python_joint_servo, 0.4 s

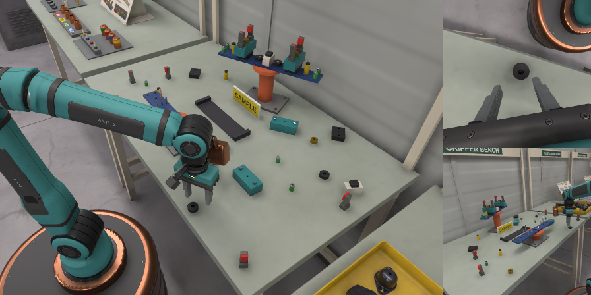R joints 33 -15 121 0 74 -71, 425 -231 48, 0 0 -100, -62 78 0, 54. Base. Camera 221 -806 787, 32 67 -67, 90 -44 0
arm.servo_j([0.568, -0.263, 2.105, 0.006, 1.297, -1.244])
arm.gripper.move(0.054)
base.move(0.000, 0.000, 0.000)

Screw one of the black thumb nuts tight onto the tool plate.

arm.servo_j([0.591, -0.280, 2.175, 0.002, 1.247, -1.266])
